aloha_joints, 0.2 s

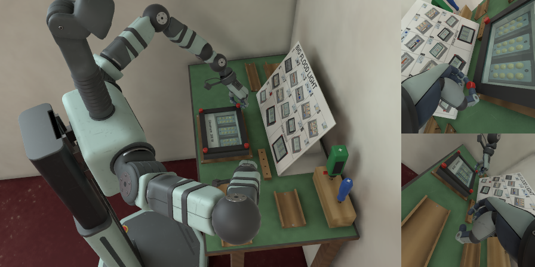R joints 147 57 9 137 14 5 -84, 372 -202 891, 0 0 -100, 62 78 0, 16, tips 14 19 91, 14 59 92, 6 36 62, -8 34 55. L joints 113 21 17 86 -14 -18 -72, 560 135 836, 2 -2 -100, -45 89 -3, 6, tips 15 -25 90, 15 -50 92, 5 -37 57, -8 -35 50. Torso joints 711. Base. Camera 39 -706 1869, 24 59 -77, 88 -46 -8
[1.972, 0.363, 0.305, 1.494, -0.245, -0.306, -1.265, 0.07, 0.015, -0.025, 0.090, 0.015, -0.050, 0.092, 0.005, -0.037, 0.057, -0.008, -0.035, 0.050, 2.561, 0.987, 0.157, 2.392, 0.241, 0.089, -1.463, 0.20, 0.014, 0.019, 0.091, 0.014, 0.059, 0.092, 0.006, 0.036, 0.062, -0.008, 0.034, 0.055, 0.711, 0.000, 0.000, 0.000]

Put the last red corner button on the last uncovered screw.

[1.958, 0.369, 0.310, 1.483, -0.250, -0.310, -1.259, 0.04, 0.015, -0.026, 0.090, 0.016, -0.047, 0.090, 0.005, -0.037, 0.056, -0.008, -0.035, 0.050, 2.560, 0.987, 0.157, 2.392, 0.241, 0.089, -1.463, 0.20, 0.014, 0.019, 0.091, 0.014, 0.060, 0.092, 0.006, 0.037, 0.061, -0.008, 0.034, 0.056, 0.711, 0.000, 0.000, 0.000]
